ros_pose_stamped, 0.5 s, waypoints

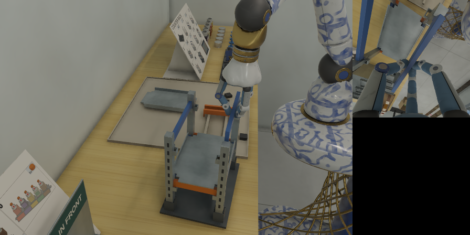R 364 318 294, 5 -1 -100, -99 11 -5, 4, tips 0 -15 146, 6 5 144, -4 5 145. Base. Camera 367 1050 749, 17 -82 -55, -98 -20 0
pose: {position: {x: 0.3641, y: 0.3181, z: 0.2940}, orientation: {x: -0.667, y: 0.744, z: -0.019, w: 0.017}}
gripper: {position: 0.0040}
thumb: {thumb_x: 0.0000, thumb_y: -0.0149, thumb_z: 0.1460}
index: {index_x: 0.0061, index_y: 0.0053, index_z: 0.1440}
middle: {middle_x: -0.0044, middle_y: 0.0054, middle_z: 0.1449}
base: {forward: 0.0000, left: 0.0000, turn_left: 0.000}

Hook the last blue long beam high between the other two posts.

pose: {position: {x: 0.3638, y: 0.3180, z: 0.2582}, orientation: {x: -0.667, y: 0.744, z: -0.020, w: 0.018}}
gripper: {position: 0.0117}
thumb: {thumb_x: 0.0000, thumb_y: 0.0061, thumb_z: 0.1340}
index: {index_x: -0.0133, index_y: -0.0074, index_z: 0.1288}
middle: {middle_x: 0.0172, middle_y: -0.0098, middle_z: 0.1270}
base: {forward: 0.0000, left: -0.0001, turn_left: 0.000}
